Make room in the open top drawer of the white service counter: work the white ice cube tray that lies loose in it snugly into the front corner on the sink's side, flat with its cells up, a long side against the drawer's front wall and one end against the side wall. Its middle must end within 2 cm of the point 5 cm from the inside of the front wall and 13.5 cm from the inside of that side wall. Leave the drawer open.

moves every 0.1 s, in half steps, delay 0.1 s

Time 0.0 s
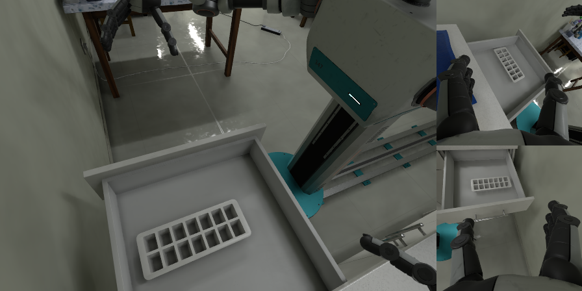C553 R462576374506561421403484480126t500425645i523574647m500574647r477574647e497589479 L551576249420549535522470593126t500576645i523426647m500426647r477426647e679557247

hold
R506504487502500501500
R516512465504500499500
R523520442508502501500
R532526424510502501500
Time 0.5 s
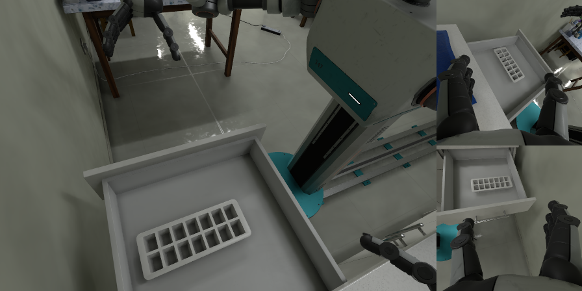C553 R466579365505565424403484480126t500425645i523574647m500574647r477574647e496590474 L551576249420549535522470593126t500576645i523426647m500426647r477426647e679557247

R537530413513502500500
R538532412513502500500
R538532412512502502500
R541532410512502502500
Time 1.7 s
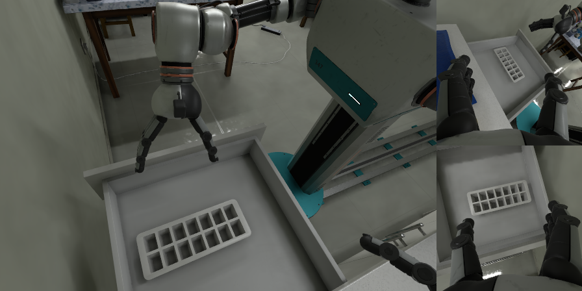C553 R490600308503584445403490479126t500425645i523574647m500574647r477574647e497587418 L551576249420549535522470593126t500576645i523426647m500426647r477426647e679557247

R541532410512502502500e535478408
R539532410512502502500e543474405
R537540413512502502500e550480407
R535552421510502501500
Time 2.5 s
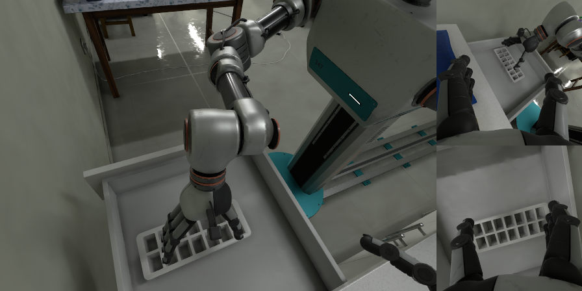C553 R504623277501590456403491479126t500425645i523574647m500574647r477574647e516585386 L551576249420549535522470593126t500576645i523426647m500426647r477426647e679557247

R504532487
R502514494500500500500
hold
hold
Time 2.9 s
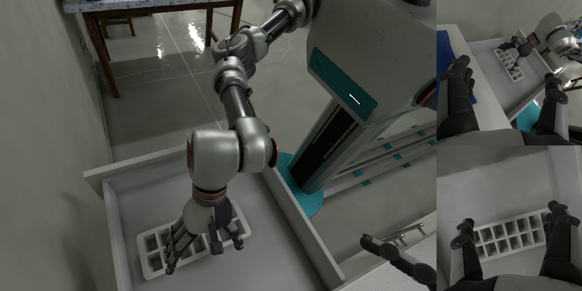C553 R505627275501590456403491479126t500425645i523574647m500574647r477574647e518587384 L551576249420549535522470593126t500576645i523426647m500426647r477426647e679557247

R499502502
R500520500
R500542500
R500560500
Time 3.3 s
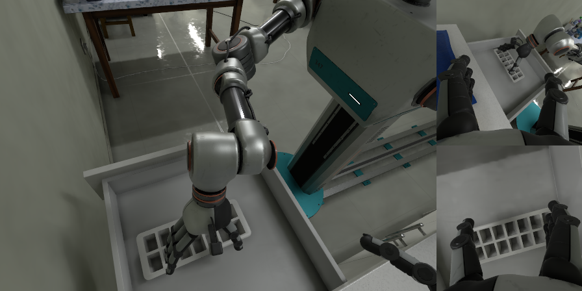C553 R505632275501590456403491479126t500425645i523574647m500574647r477574647e519590384 L551576249420549535522470593126t500576645i523426647m500426647r477426647e679557247

R499566502
R504550514e493526515
R507528530
R515512549
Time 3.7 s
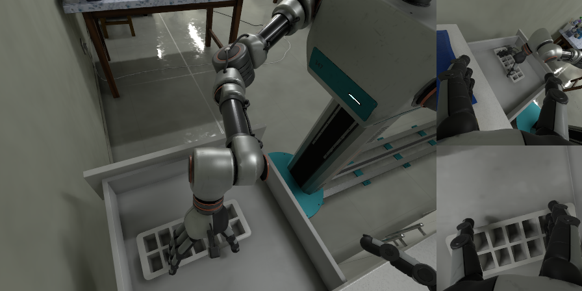C553 R506643279501590456403491480126t500425645i523574647m500574647r477574647e518596388 L551576249420549535522470593126t500576645i523426647m500426647r477426647e679557247

R521504564
R523502571
R524500573
R526500574
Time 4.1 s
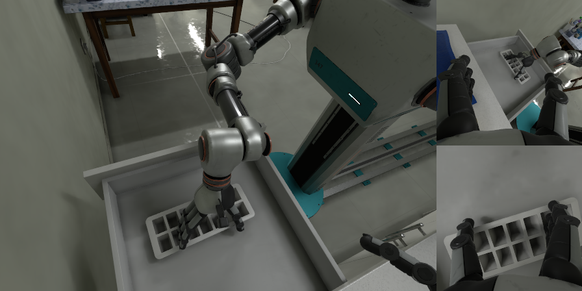C553 R511643293501590456403491480126t500425645i523574647m500574647r477574647e510604404 L551576249420549535522470593126t500576645i523426647m500426647r477426647e679557247

R524500573e474518565
R524500573
R524500573
R523500569
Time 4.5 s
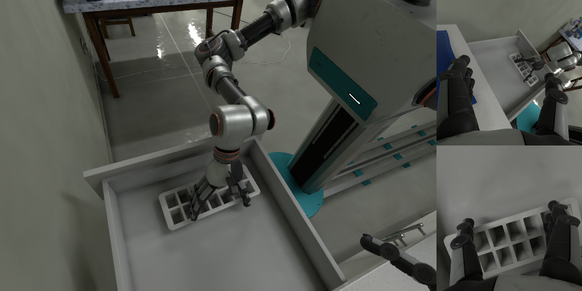C553 R516643309501590456403491480126t500425645i523574647m500574647r477574647e505609418 L551576249420549535522470593126t500576645i523426647m500426647r477426647e679557247

R521500564
R516500547
R511500531
R508500520
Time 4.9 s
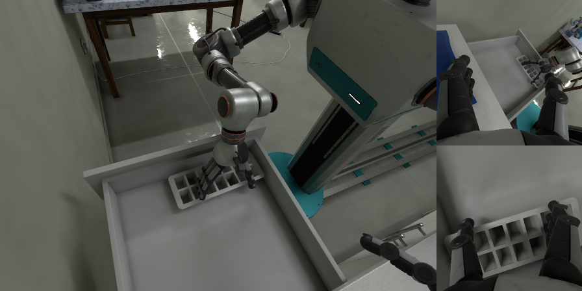C553 R520643320501590456403491480126t500425645i523574647m500574647r477574647e504611427 L551576249420549535522470593126t500576645i523426647m500426647r477426647e679557247

R506500515
hold
R501502504
Rt500498499
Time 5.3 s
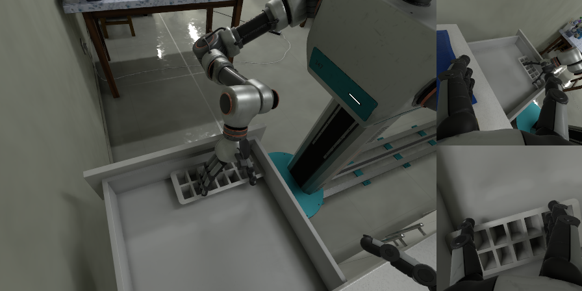C553 R520643322501590456402491481126t500426645i523574647m500574647r477575646e504612429 L551576249420549535522470593126t500576645i523426647m500426647r477426647e679557247

hold
R499500502
R495494496
R493484489t500497499
R495462490
R497438495t500499500e484462486
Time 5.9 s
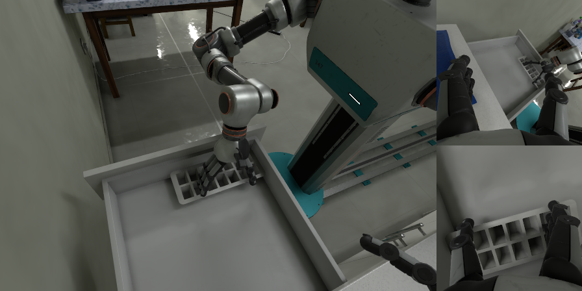C553 R520640320501590456402491480126t500423645i523574647m500574647r477574646e503609427 L551576249420549535522470593126t500576645i523426647m500426647r477426647e679557247

R499418497t500501500
R499408502
R504404506
R507404511
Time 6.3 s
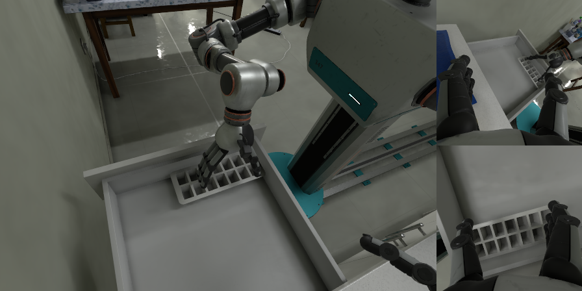C553 R520619321501590456402491480126t500424645i523574647m500574647r477574646e499599423 L551576249420549535522470593126t500576645i523426647m500426647r477426647e679557247

R508406515
R508410520
R511426518
R508446513e489460501
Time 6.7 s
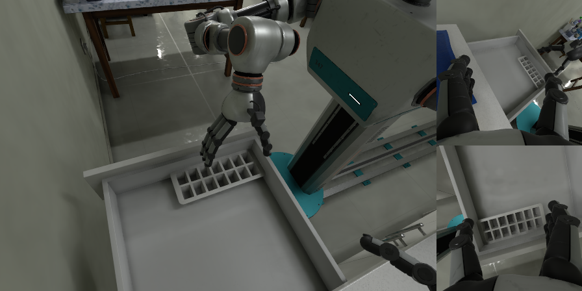C553 R522600325501590456403491480126t500424645i523574647m500574647r477574646e496589421 L551576249420549535522470593126t500576645i523426647m500426647r477426647e679557247

R504470508e494474500
hold
hold
hold
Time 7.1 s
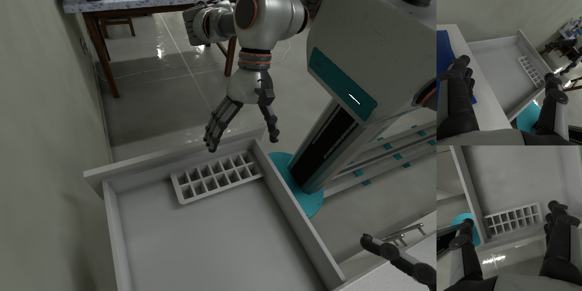C553 R522596325501590456403491479126t500424645i523574647m500574647r477574646e495585421 L551576249420549535522470593126t500576645i523426647m500426647r477426647e679557247

hold
hold
hold
hold
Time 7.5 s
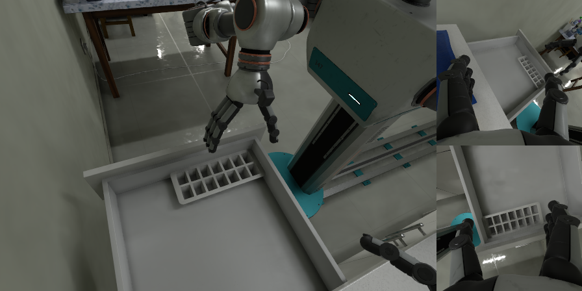C553 R522596325501590456403491479126t500424645i523574647m500574647r477574646e495585421 L551576249420549535522470593126t500576645i523426647m500426647r477426647e679557247

hold
hold
hold
hold
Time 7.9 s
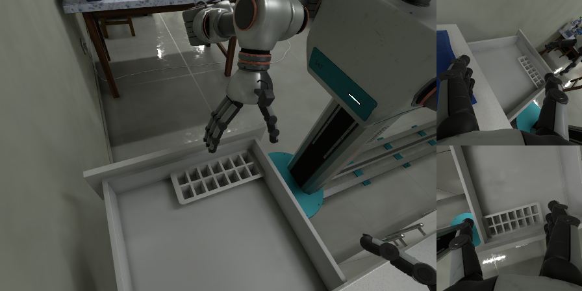C553 R522596325501590456403491479126t500424645i523574647m500574647r477574646e495585421 L551576249420549535522470593126t500576645i523426647m500426647r477426647e679557247

done
